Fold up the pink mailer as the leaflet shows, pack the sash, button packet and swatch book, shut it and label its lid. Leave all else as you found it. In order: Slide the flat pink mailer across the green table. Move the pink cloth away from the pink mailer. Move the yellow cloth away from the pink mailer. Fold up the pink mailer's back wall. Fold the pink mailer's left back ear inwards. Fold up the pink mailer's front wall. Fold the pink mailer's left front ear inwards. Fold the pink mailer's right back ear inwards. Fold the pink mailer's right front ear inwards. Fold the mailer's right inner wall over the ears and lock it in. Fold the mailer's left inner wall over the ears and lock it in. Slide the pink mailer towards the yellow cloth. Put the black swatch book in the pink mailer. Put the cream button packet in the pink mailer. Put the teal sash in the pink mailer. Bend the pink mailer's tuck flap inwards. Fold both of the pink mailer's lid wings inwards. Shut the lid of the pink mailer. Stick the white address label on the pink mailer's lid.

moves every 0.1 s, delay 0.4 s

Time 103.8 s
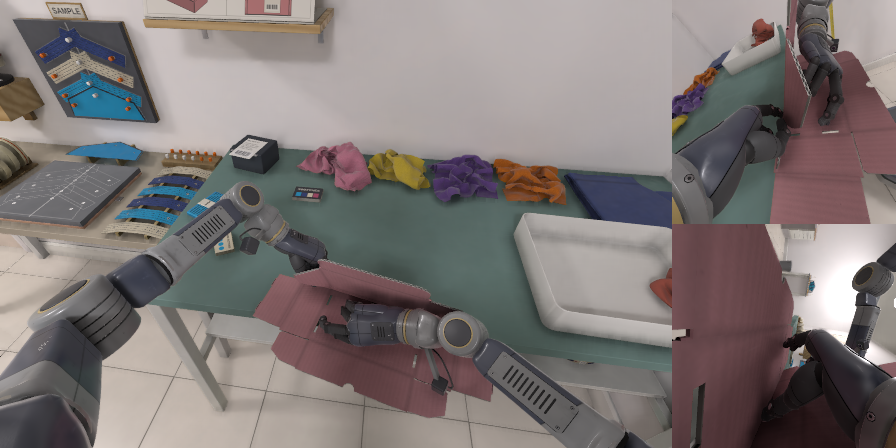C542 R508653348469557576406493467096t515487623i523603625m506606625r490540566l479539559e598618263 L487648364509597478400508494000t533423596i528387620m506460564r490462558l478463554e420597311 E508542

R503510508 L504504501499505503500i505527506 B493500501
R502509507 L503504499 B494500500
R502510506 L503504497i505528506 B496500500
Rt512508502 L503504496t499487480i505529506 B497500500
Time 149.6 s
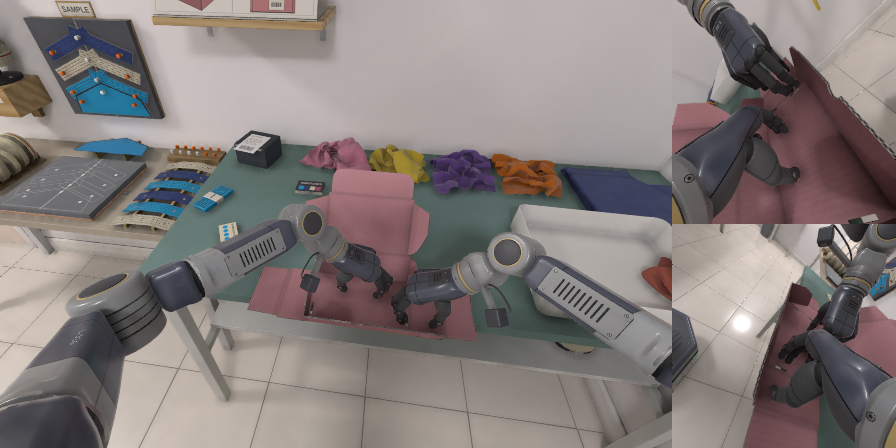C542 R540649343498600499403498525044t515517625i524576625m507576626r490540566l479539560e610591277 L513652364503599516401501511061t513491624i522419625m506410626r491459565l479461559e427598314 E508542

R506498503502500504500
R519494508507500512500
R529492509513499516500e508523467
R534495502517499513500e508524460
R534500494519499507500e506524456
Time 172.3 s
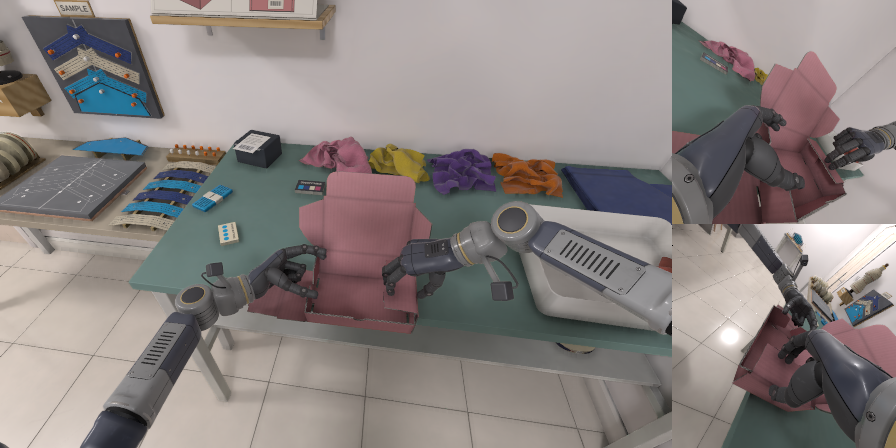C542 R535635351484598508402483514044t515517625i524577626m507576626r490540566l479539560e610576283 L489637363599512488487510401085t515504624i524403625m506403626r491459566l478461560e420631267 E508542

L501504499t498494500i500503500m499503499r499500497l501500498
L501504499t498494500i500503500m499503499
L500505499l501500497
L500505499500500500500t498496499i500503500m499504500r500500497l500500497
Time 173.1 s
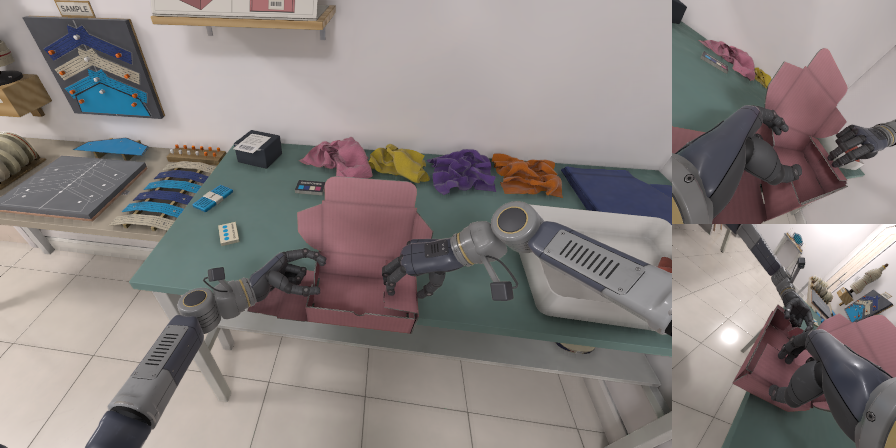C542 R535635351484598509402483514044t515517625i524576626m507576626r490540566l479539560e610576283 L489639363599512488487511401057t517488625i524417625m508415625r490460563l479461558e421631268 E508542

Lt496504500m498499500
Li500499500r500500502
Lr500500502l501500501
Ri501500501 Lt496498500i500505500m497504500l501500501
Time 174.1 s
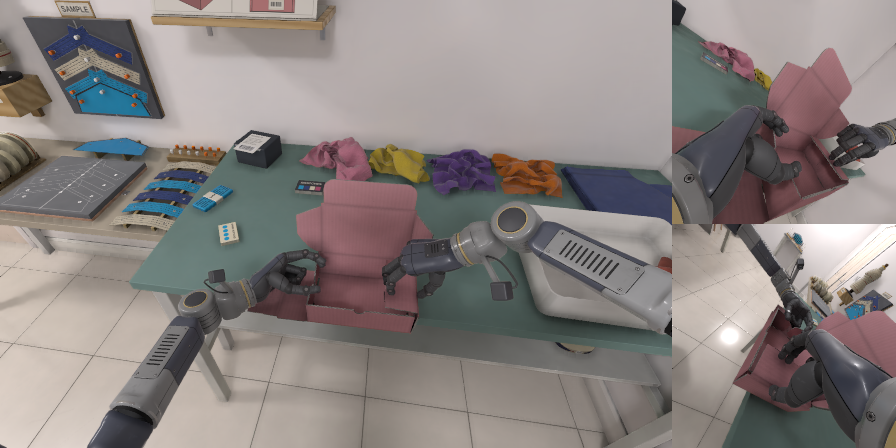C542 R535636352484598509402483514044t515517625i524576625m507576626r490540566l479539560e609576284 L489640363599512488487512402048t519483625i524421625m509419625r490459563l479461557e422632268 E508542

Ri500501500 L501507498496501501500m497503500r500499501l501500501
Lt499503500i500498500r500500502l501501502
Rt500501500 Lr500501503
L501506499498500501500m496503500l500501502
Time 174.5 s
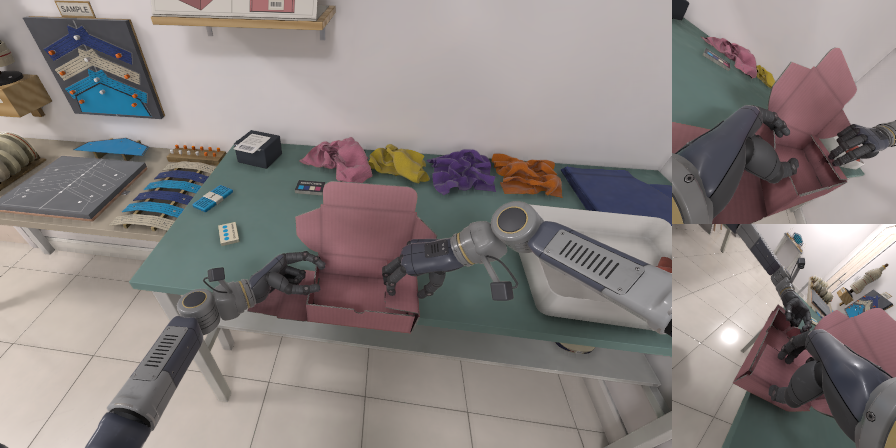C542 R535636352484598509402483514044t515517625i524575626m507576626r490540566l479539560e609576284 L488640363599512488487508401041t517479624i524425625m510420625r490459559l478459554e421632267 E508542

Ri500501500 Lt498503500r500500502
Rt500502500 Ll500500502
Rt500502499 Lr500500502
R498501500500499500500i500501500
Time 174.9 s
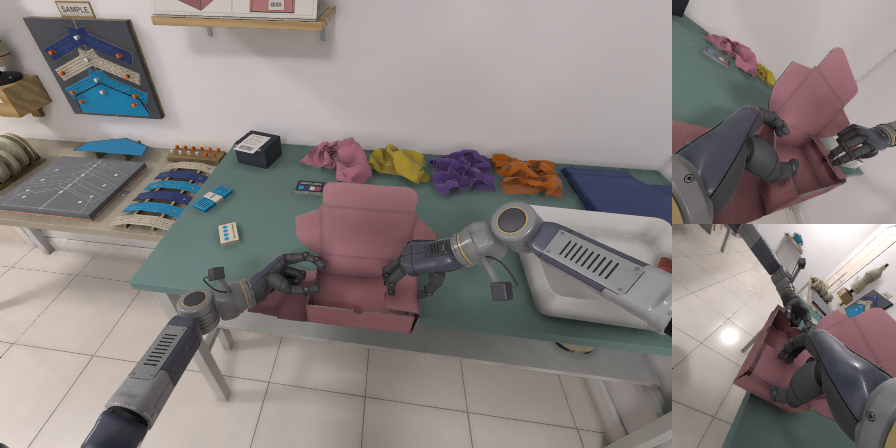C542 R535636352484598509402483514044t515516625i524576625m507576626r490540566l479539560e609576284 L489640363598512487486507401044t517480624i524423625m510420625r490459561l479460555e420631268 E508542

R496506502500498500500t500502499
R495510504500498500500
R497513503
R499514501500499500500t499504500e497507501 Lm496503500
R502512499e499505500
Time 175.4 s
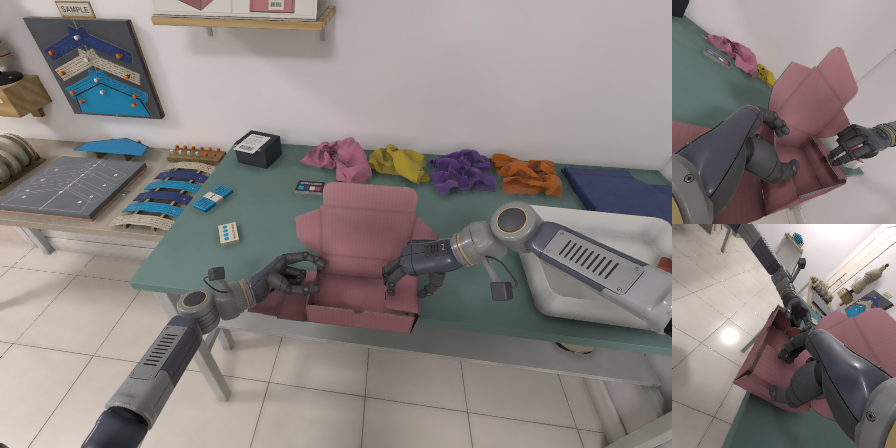C542 R534636352484598509402483513044t515517624i524576625m507576626r490540566l479539560e609576284 L489640363599512488487507401045t517481624i524423625m510420625r490459564l479460558e420631268 E508542

R503511499502500500500t500505500i500499500e501505497
R502510500508500499500
R500510502514500497500
R501511504517501495500m499500500
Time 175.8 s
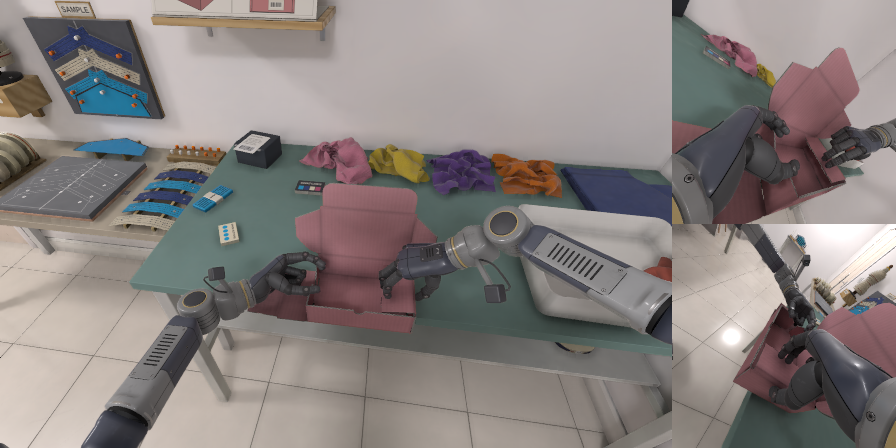C542 R534640353484598508402483511046t515516624i524577625m507576625r490540566l479539560e607579285 L489640363598512487487507401045t517481624i524423625m510420625r490459564l479460558e420631268 E508542

R501513505517501494500t500502501
R501513506516502492500e504495497
R501511505514503490500t500501501
R501506505509503491500i499498500m501500500
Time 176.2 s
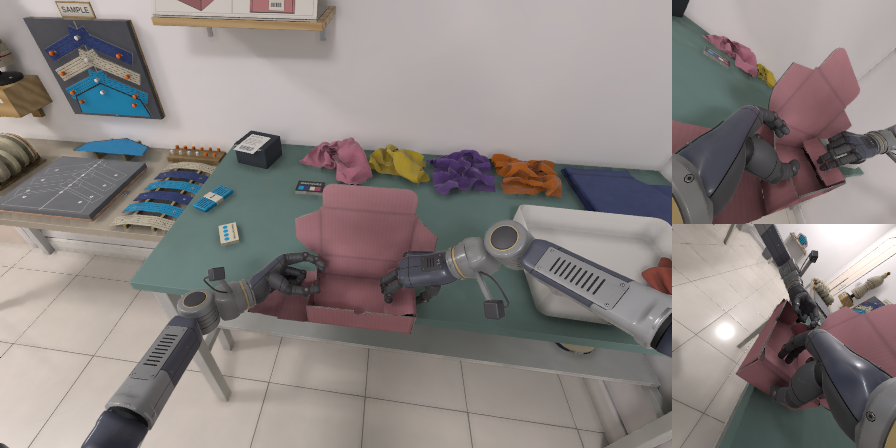C542 R535645354485597519402483509043t515518624i524577625m507576626r490540566l479539560e609582282 L489640363598512487487507401044t517481624i524423625m510421625r490459564l479460558e420631268 E508542

R501502504505503494500t500499500
R502499503502501498500i500499500
R504497502501499501500
R506497502500499503500t500499499m500497499
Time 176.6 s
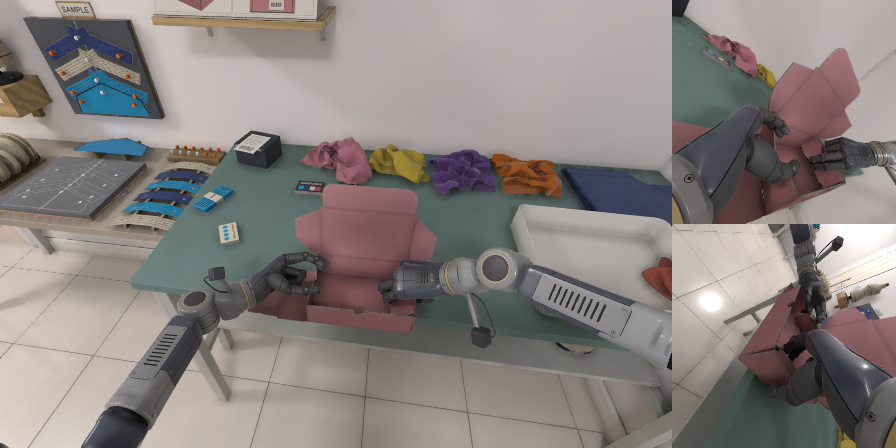C542 R536649357498591542401493509042t515519625i524577626m506577626r490540566l479539560e611579281 L489640363598512487486507401044t518481624i524423625m509422625r490459564l479460558e420631268 E508542

R506498501500499503500t500508499m500498499
R506498500500499502500t500513499i500499499m499498499
R505499499t500504500
R504499499500501499500
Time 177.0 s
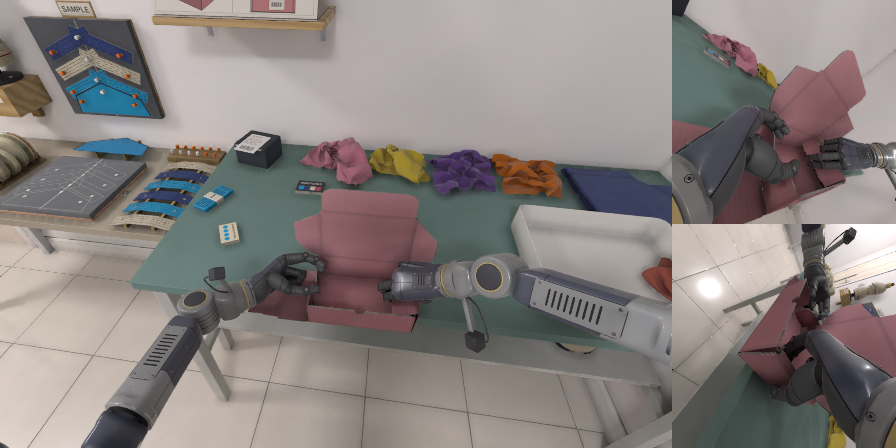C542 R536649358502588547401497510044t515519625i524577626m507579626r490540566l479539560e611576282 L489640362598512487486507401043t518481624i524423625m509423625r490459564l479460558e420631268 E508542

R504499499500502497500t501515495i498487498m500488497r500500498l500500498
Rt504533488i498480497m500481495r500500497
Rt505541482i497475495m500477493l501500497
Rt505539482m499482494r500500497l501501497
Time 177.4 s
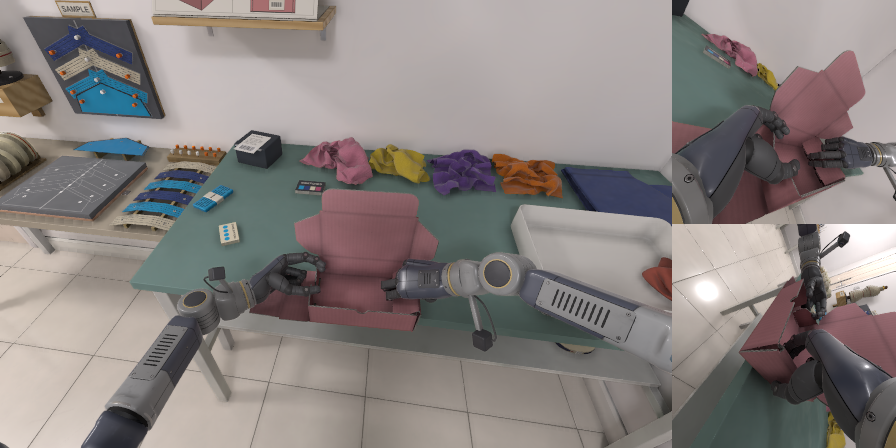C542 R538649359499588547401494509041t515525625i525581625m506581626r490540566l479539560e612580279 L489640362598512487486507401043t518481624i524423625m509423625r490459564l479460558e420631268 E508542

Rt504541480i498481495m499488497r500500497
Rt502537480i499487496m500492499r500501498l501500498
Rt502535481i499486496m500491498r500501498l500500498
Rt502535480i498484495m500489497r499501497l500500498
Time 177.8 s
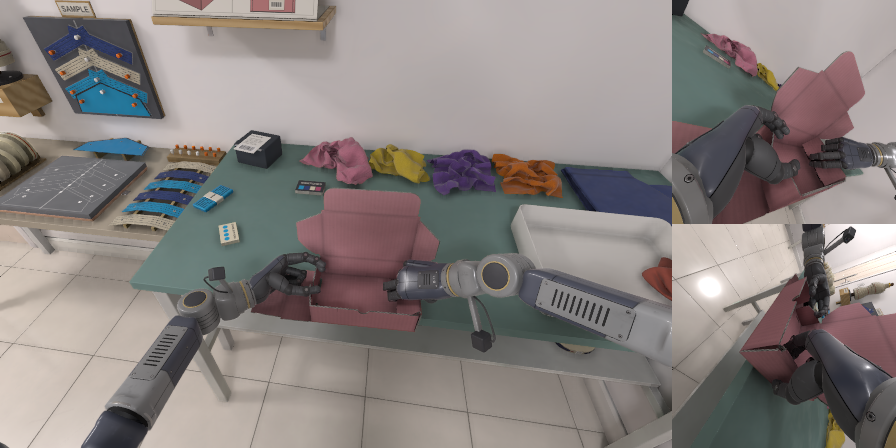C542 R539649358503588547401498511026t516529623i524572625m506568623r490541564l479539558e612576281 L489640362598512487486507401043t518482624i524423625m509423625r490459564l479460558e420631268 E508542

Rt502535481l500500498
Rr499501498l500501498
Rt502534481r500500498
Rr500500498
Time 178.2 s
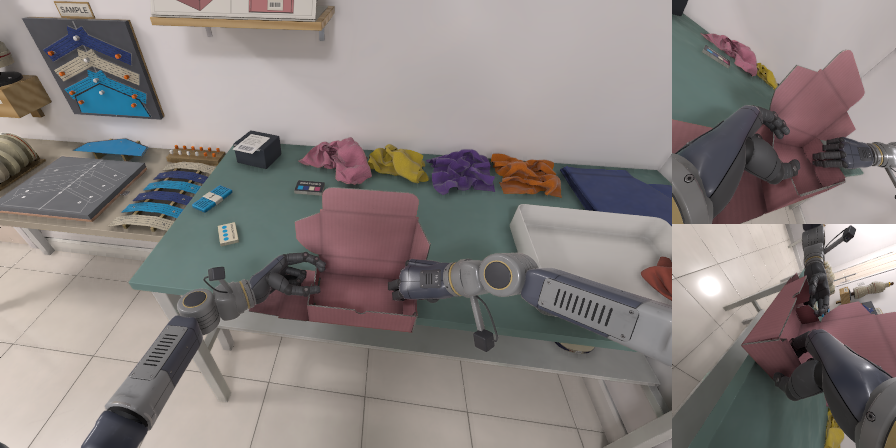C542 R540649359503588547401498511010t517538622i523564624m506562622r490543560l479540555e612577280 L489640363598512487486507401044t518482624i524423625m509423625r490459564l479460558e420631268 E508542

hold
Rt502533481r500500498l500501499
hold
hold
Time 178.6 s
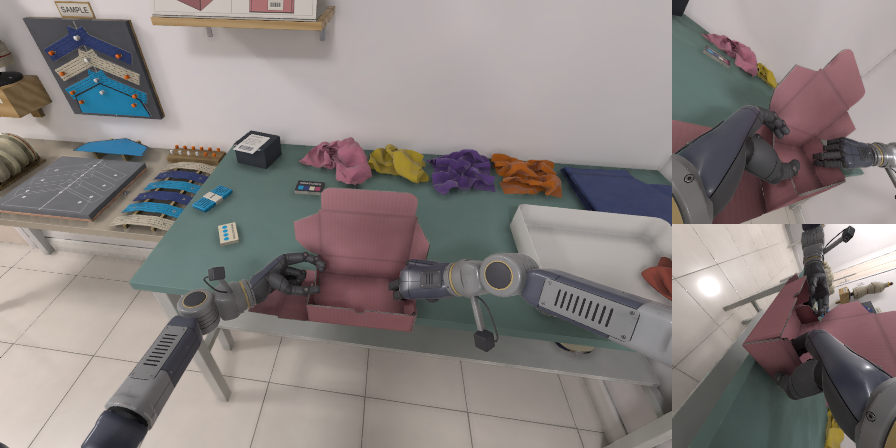C542 R540649359503588547401497511008t516539622i523563624m506562623r490543558l479541552e612577280 L489640363598512487486507401044t518482624i524423625m509423625r490459564l479460558e420631268 E508542

R495498499
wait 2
R495500500499500501500
R496500500499500503500
R498499500500500506500
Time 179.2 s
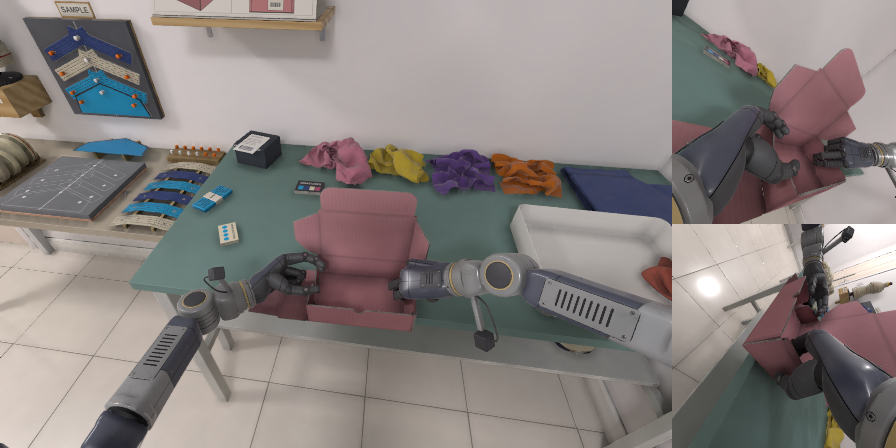C542 R540649358503588547401497511008t516539622i523563624m506562623r490543556l478542551e612577280 L489640363598512487486507401044t518482624i524423625m509422625r490459564l479460558e419631268 E508542

R500498500501500507500t501532482
R500498501501500507500
R500499501
R500499500500500502500
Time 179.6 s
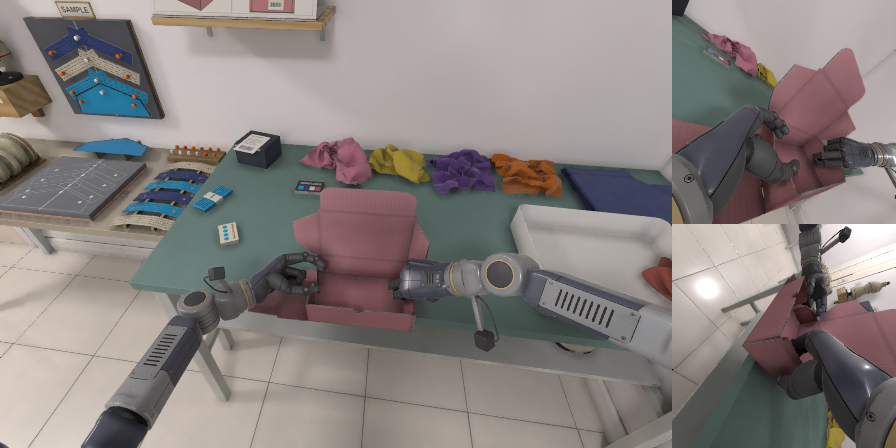C542 R540649359501588547401495511008t516540622i523563624m506562623r490543556l478542551e612578279 L489640363598512487486507401044t518482624i524423625m509422625r490459564l479460558e420631268 E508542

hold
hold
R499503501499499496500e497490510
R498506503499498491500
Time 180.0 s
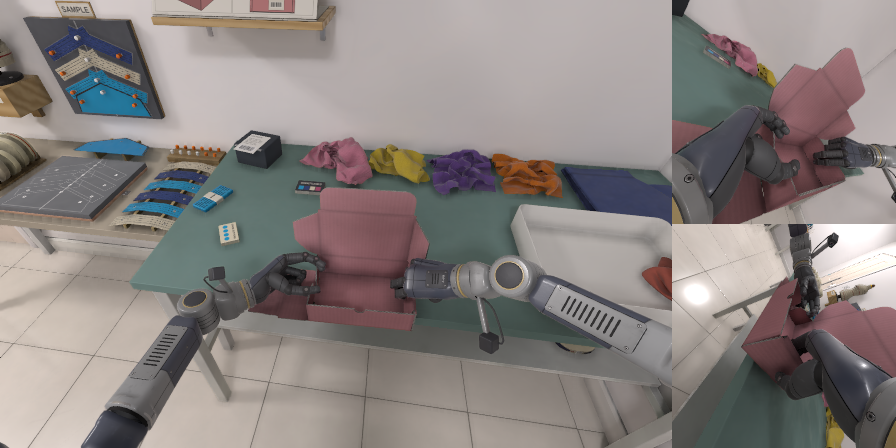C542 R540649359494588548401488511008t515540622i523563624m506563623r490544556l478542551e613585275 L489640363598512487486507401044t518482624i524423625m509422625r490459564l479460558e420631268 E508542

R497507502499499491500t501534481i499482493m499485494
R497510500499501494500
R497514500499501497500
R498518500t505534480i497484494m499486493
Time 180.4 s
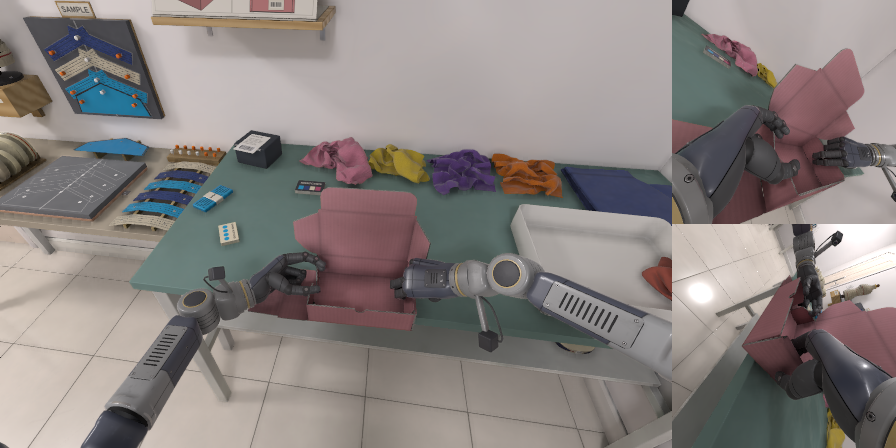C542 R540649359498588547401492510007t516541622i523563624m506562623r490544555l478542551e613583277 L489640363598512487487507401044t518482624i524423625m509422625r490459564l479460558e420631268 E508542

R498520499
R498521499t504527486i497490496m500490495
R498522500t501510497i499497499m501497499
Rt500499500i501502500m501501500r500500501
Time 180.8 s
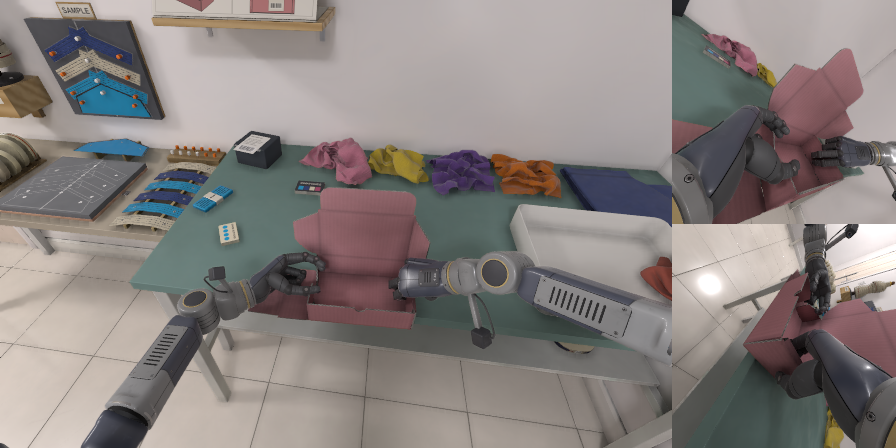C542 R540650361504588548401499511004t515540622i525559623m506559622r490544554l478542551e611577283 L489640363598512488487507401045t518482624i524423625m509421625r490459564l479460558e420631269 E508542

R497522499r500500501
R498522499t500502499r500500501
Ri500499500
Rt500507498i500497500m500498500
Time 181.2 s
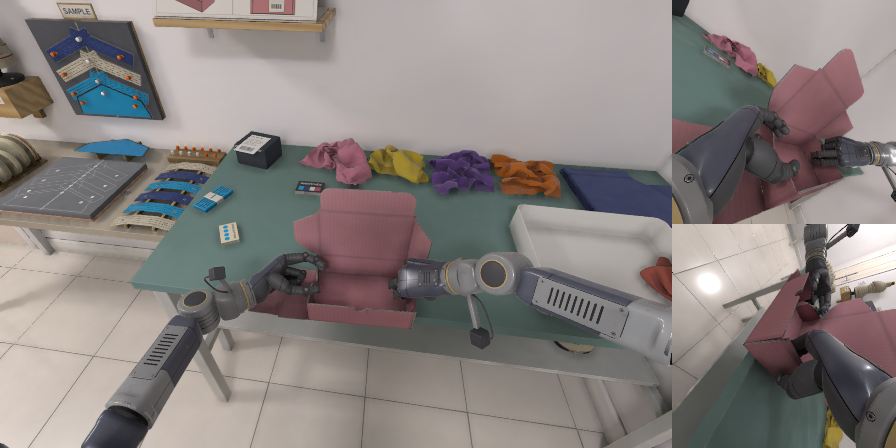C542 R540650362504587548401499511005t516538623i523558623m506558622r490543554l478542551e611578283 L489640363598512488487507401045t518482624i524423625m508421625r490459564l479460558e420631270 E508542

Rt500508498r500501503
Rt500509497i500498500r500501504
R501519497t500506497i500504500m500504500
R501512497t500497499i500509501m500509502r500500509l501499504e498500502 L501501501
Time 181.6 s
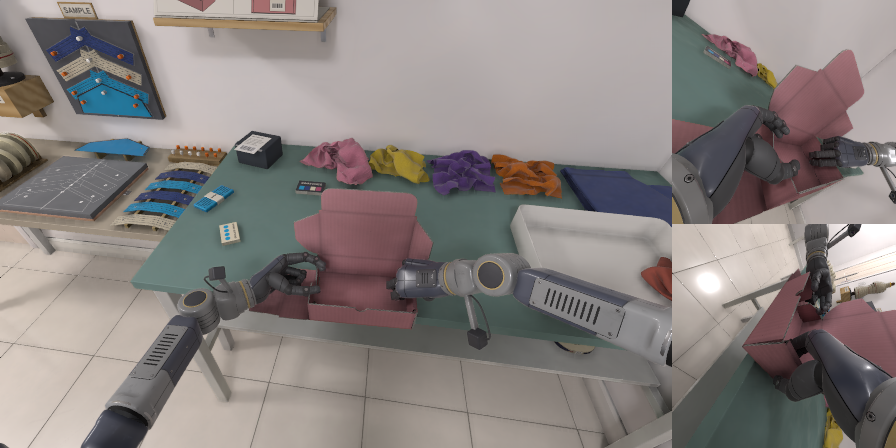C542 R539651362505587549401499511011t515533624i525559623m506559622r490543552l478542551e611578283 L489640363598512487487507401045t518482624i524423625m508421625r490459564l479460558e420631269 E508542

R501503498t500494500i500511502m500510503r500499514l500499503e499493503 L501496501
R500485499t500491501i499508502m500508503r500499515l501498506e502486501 L501491501l500500501
R501467499t500492501i499505501m500505501l500499503 L499488500499500502500t499498500i500502500m499503500
R501454498t500487501i500510500m500510500l500500503 L493487497503498513500t500492499i500505499m500505499l501500500
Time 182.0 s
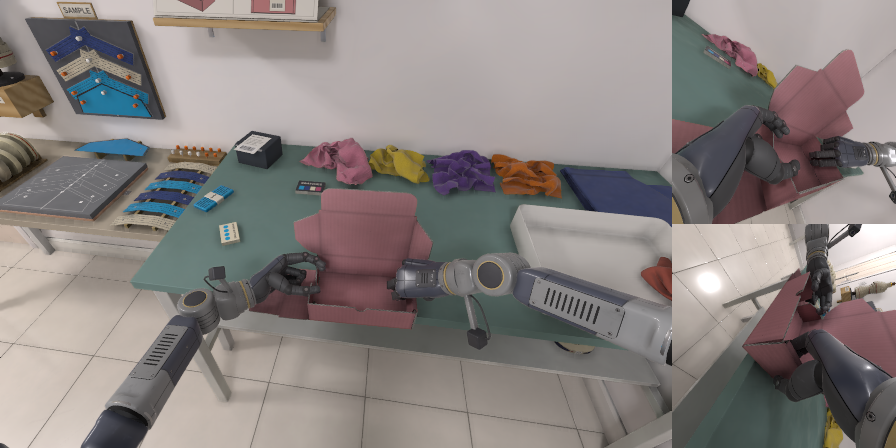C542 R539650361505587548401499511011t515534623i525559623m506559622r490543552l478542551e611578283 L489640363598512487487507401045t518482624i524423625m508421625r490459564l479460558e420631269 E508542

R497455497499500500500t500489501i500510500r500499500l500500502 L487488495507497524500t501486498i499508499m500507498r500500497l500500498
R481472501497501501500i500508500e490481512 L483490495511498527500t500502500i500499500m500499500r500500502l500501501e484490499
R466491506494501503500t500497500i499502500e479491524 L483494495514502527500e473481503
R460502508493501503500r500499499l501500501e474500528 L484497496517506524500r500500502l500500502e471478505
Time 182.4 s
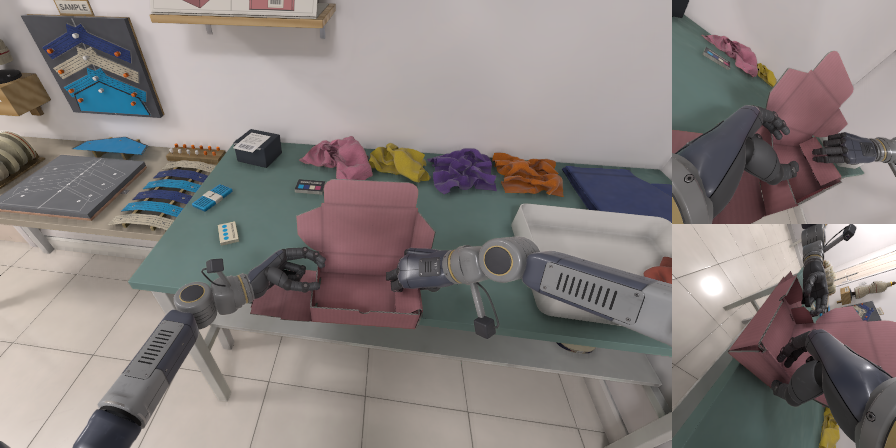C542 R539641359505589546401500511030t515524624i524570625m506569625r490542567l478540557e611570281 L488636362598516487486505401043t515482624i524424625m506424625r490459564l479460559e418630266 E508542

R469503506495500502500t500501500i500499500e479504521 L487499496514507517500t500504501r500500501
R486501501498500501500 L495499496507504508500
Rl500499501
hold
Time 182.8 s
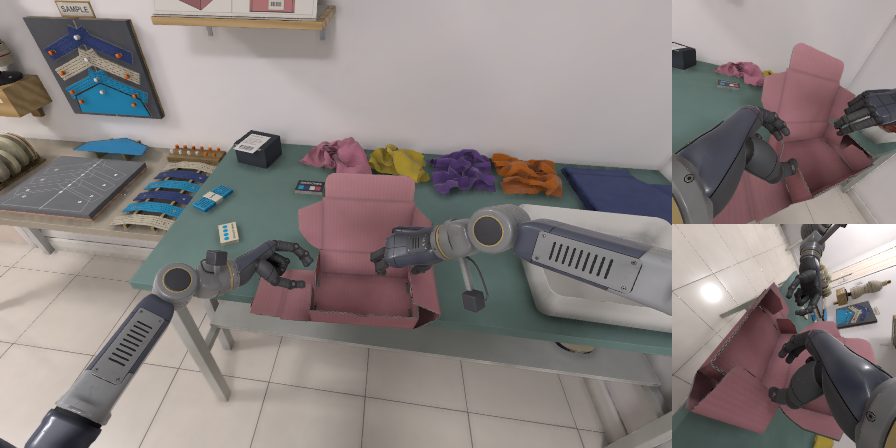C542 R529631361503591540401498512048t515515624i524578625m506577625r490541567l478540558e608562287 L481634361583555495482518403041t515481624i524425625m506424625r490460566l478461559e407624266 E508542

R501500499
hold
hold
R497499499 L498499498502501502500
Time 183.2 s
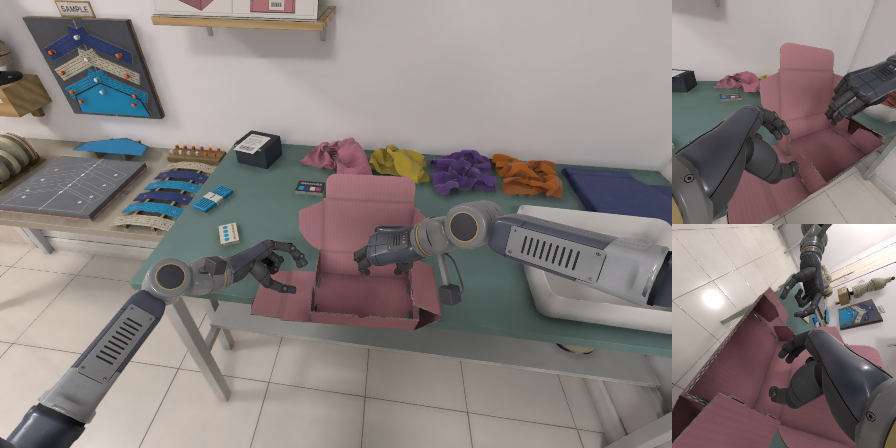C542 R523632362502593537401497512047t515516624i524578625m506577625r490540566l479539559e603563292 L478635360576565497475524406044t515483625i524424625m506424625r490460566l478461559e403621266 E508542

R493500499500500501500 L496498497505503504500
R490513499499500501500 L492499495510507509500
R491529500 L488500493516512515500
R495538500e490526506 L486501492520515518500
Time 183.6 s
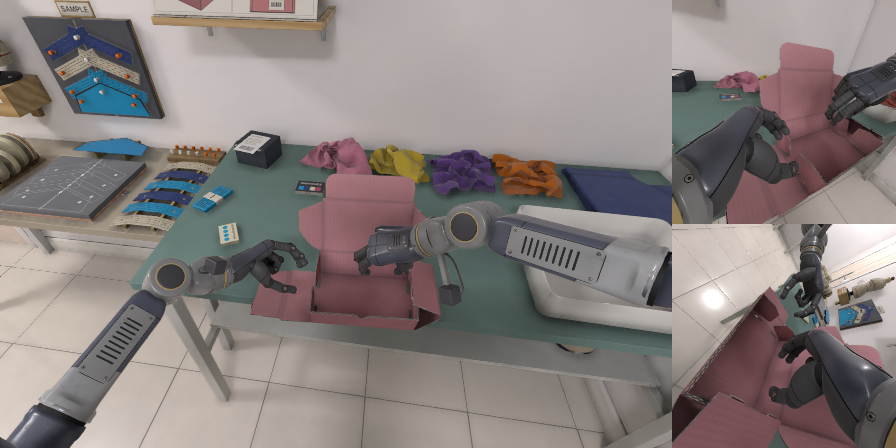C542 R523632362502593537401497512047t515516624i524578625m506577625r490540566l478539560e603563291 L478635360576565497475525406044t515483625i524424625m506424625r490460566l478461559e403621266 E508542

R498540499e492526503 L486501492521516517500
R500531499500501501500e494523501 L487501491520516517500
R501520498e496514501 L487502490520517517500
R501513499500500500500e497510500 L486502490520517517500
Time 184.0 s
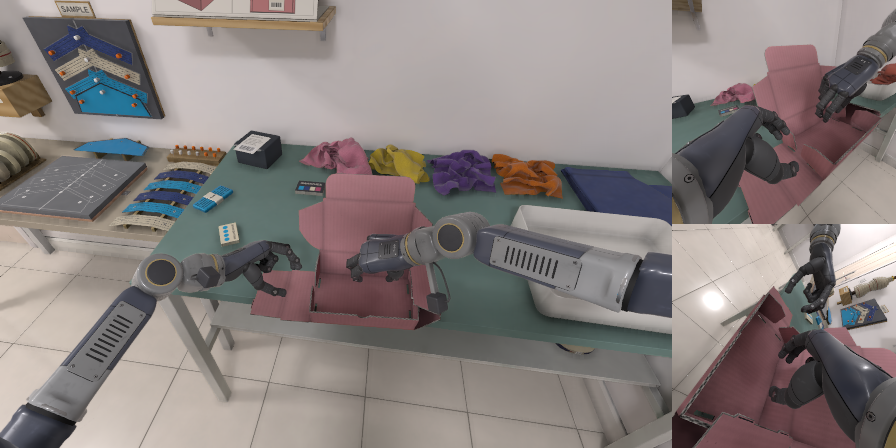C542 R519641362501593536401496512047t515516624i524578625m506577625r490540566l478539560e600568294 L473635358563577501457536417044t515483625i524424625m506424625r490460566l478461559e402620266 E508542

R500512499 L486503490520516516500
R501513499 L485510486523512517500e499504479
Ri501502501 L483518481526506517500e507514458
Rt502502500 L482521478527504516500e518520444
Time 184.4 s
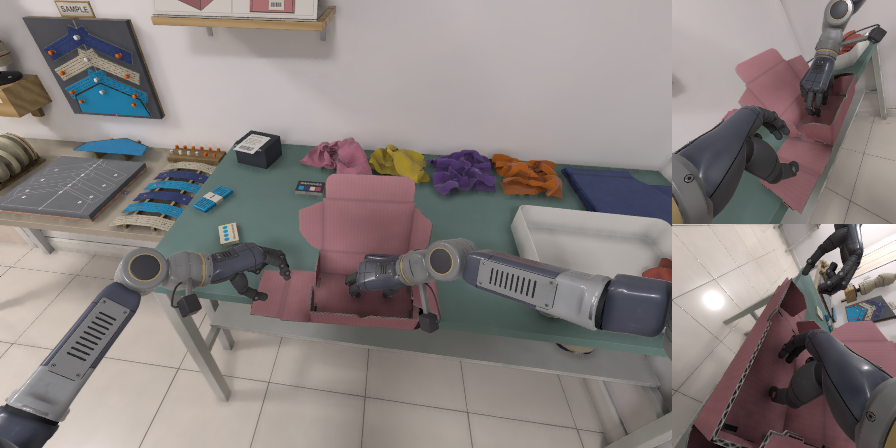C542 R519652363500593536401495513047t515515624i524577625m506577625r490540566l478539560e598576294 L466637355543589514429543444044t515483625i524424625m506424625r490460566l478461559e399617265 E508542

Rt503503500 L483521478528504516500e520514443
Ri502503501 L489518484523503513500e486484461
Rt503504500i502504501 L492517490514502508500e458458484
Rt504504500 L490520492509501506500e464460494
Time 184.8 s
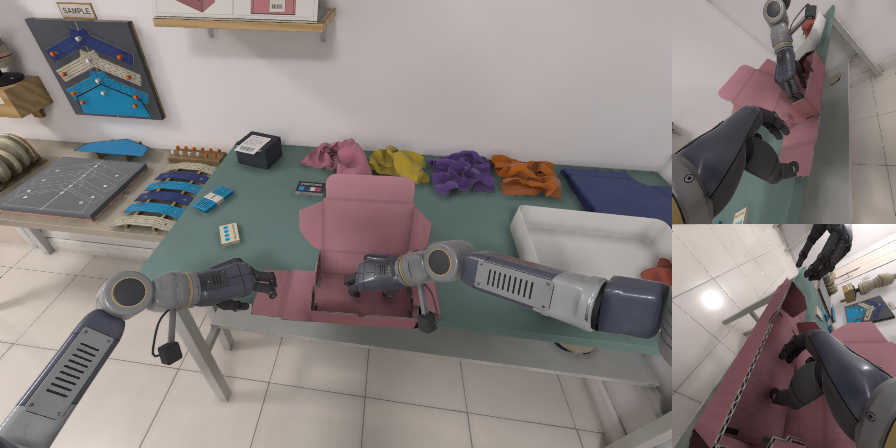C542 R519653364501593537401495513048t513514624i523576625m506577625r490540566l478539560e597577296 L458642350523588542412537470044t515483625i524424625m506424625r490460566l478461559e399620255 E508542

Rt504504501 L492520493509501506500e478473496
Rt504504501i502504502 L494515495507500505500e487483498
Ri503504502 Le494491500
hold
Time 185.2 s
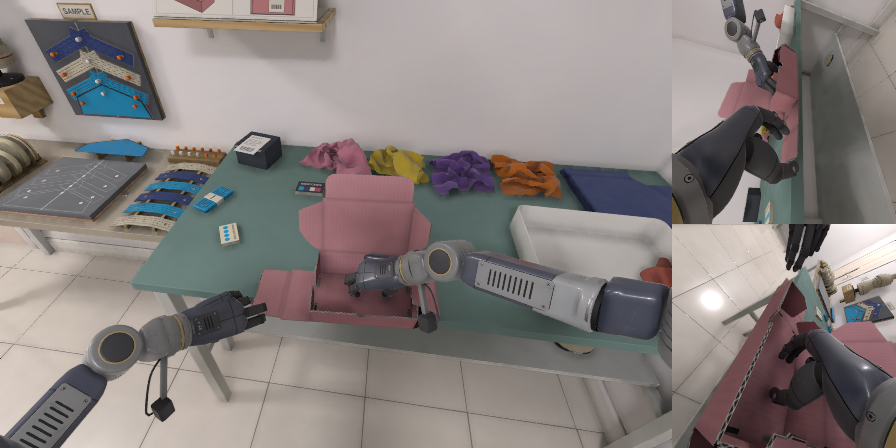C542 R519653364500593537401495513047t513515624i523576625m506577625r490540566l478539560e597578296 L453650344511574566405528484044t515483625i524424625m506424625r490460566l478461559e395614238 E508542

Rt504504500i503505501 L501501501
R501514499
Rt504505500 L504492503496499498500t500508500i500492500m500492500
Ri502506500 L511476508489498493500t500516500i500483500m500483500e472462536
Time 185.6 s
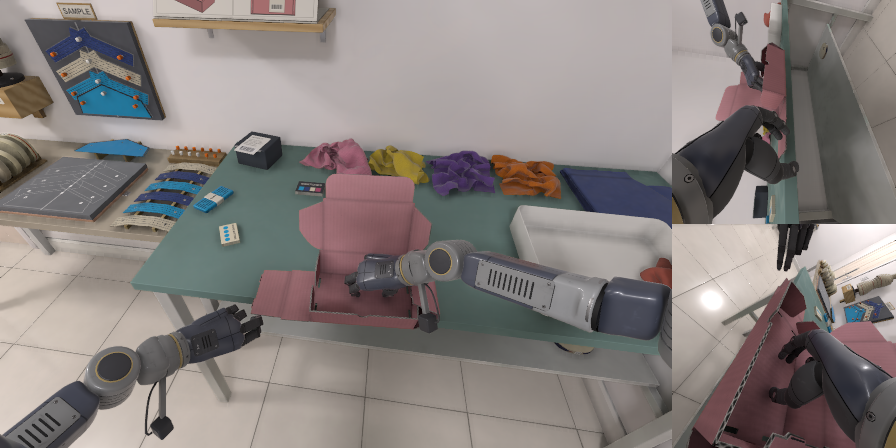C542 R519653364500593537401495513047t514515625i523576626m506577625r490540566l478539560e597578296 L450654342507569572404525486044t515483625i524424625m506424625r490460566l478461559e389606237 E508542

L516470514482497489500t500520500i500481500m500481500e470450554
L517474520476496486500e482456558
Rt505504500 L517480523474495484500i500494500m500494500e495471552
L517483522474494482500e502484541
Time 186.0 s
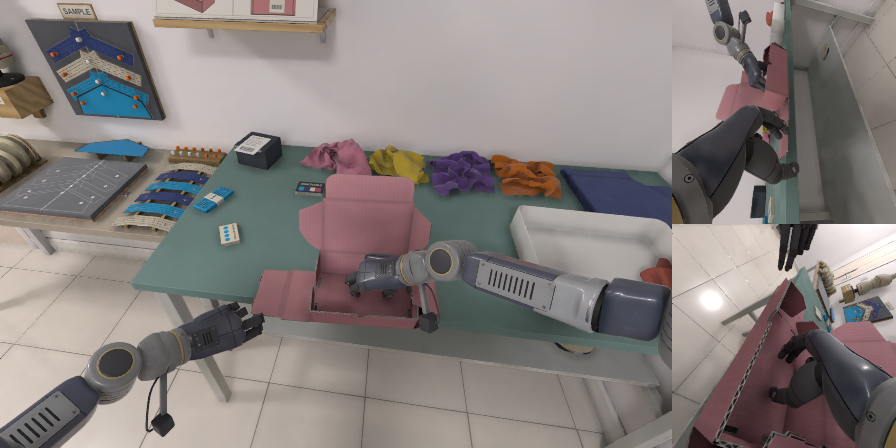C542 R519653364500593537401494513047t514515625i524577626m506577625r490540566l478539560e597578296 L452652343509572568405527484051t515486625i524420625m506420625r490460566l478461559e387604239 E508542

Ri502506501 L517487519476492482500
L516490517477490482500
L515492515477487482500
L515494514478486482500
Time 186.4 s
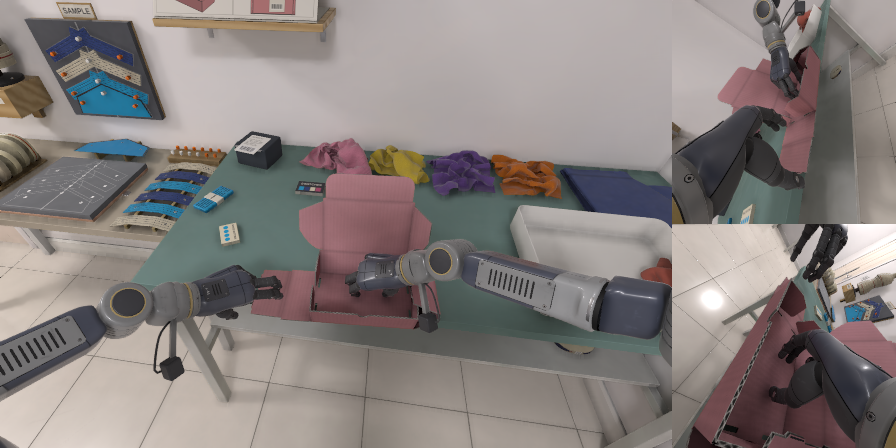C542 R519653364500593537401495514047t515516625i524577625m506577625r490540566l478539560e597578296 L460641350523589540414538466085t515504625i524403625m506404625r490460566l478461559e378585263 E508542

L515496512479485482500
Rt505504499 L515497510480484482500e506508508
L515498509480483483500e506511505
L515498509480484482500e506513504
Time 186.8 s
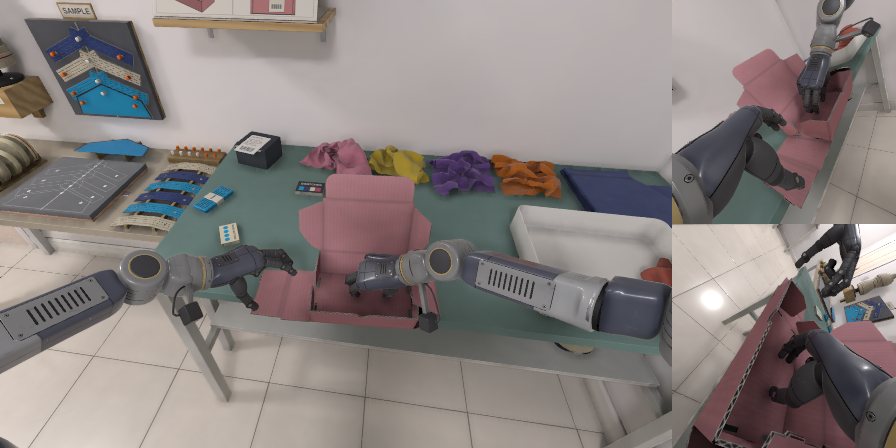C542 R519653364500593537401495513046t515516625i524577625m506577625r490540566l478539560e597578295 L468637356544589513433542439085t515504625i524403625m506403625r490460566l478461559e381583275 E508542

Rt505505500i501506501 L516499509480485481500e508517504
L516500509481486480500e510523501
L516502507483489477500e515537494
L517503506485493473500e524554485
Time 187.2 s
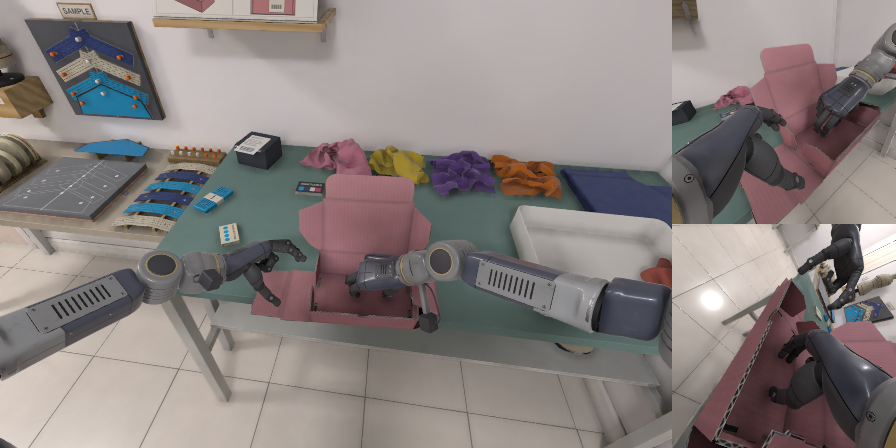C542 R519653364500593537401494513047t515515624i524577625m506577625r490540566l478539560e597578295 L475635359566576501462533413085t515504625i524403625m506403625r490460566l478461559e383586279 E508542

L517506506489498472500e538565480
L517507505493501470500e553566480
L513509503497502476500e548547485
L506510500499501489500e527523492
